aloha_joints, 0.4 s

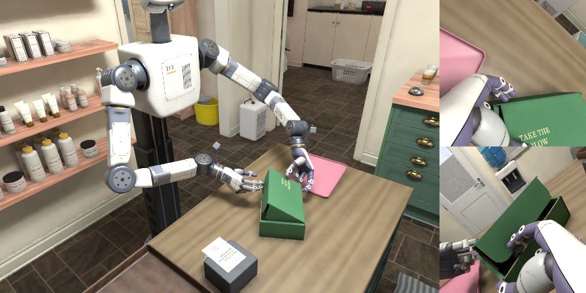R joints 18 27 -72 103 -52 -52 167, 486 31 94, 54 79 -29, 83 -56 0, 52, tips 15 14 124, 24 81 126, 8 82 126, -10 40 66, -21 39 60. L joints 41 40 -58 84 68 -42 94, 612 111 92, 4 -90 -43, -67 -34 65, 75, tips 15 -2 124, 24 -92 125, 5 -92 125, -10 -40 66, -21 -39 60. Torso joints 823. Base. Camera 1027 -797 820, -57 65 -50, 76 64 -4
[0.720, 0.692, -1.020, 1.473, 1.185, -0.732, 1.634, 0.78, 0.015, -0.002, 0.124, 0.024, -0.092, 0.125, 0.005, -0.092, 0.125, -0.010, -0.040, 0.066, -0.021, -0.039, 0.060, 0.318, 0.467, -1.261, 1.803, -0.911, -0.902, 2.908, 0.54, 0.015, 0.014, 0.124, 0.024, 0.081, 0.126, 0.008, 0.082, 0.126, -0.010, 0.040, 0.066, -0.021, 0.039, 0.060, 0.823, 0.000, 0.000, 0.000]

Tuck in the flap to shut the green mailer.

[0.582, 0.701, -0.977, 1.585, 0.798, -0.567, 1.848, 0.74, 0.015, -0.002, 0.124, 0.024, -0.092, 0.125, 0.004, -0.083, 0.125, -0.010, -0.040, 0.066, -0.022, -0.039, 0.059, 0.267, 0.462, -1.159, 1.796, -0.931, -0.764, 2.883, 0.54, 0.015, 0.014, 0.124, 0.024, 0.081, 0.126, 0.007, 0.080, 0.126, -0.010, 0.040, 0.066, -0.021, 0.039, 0.060, 0.823, 0.000, 0.000, 0.000]
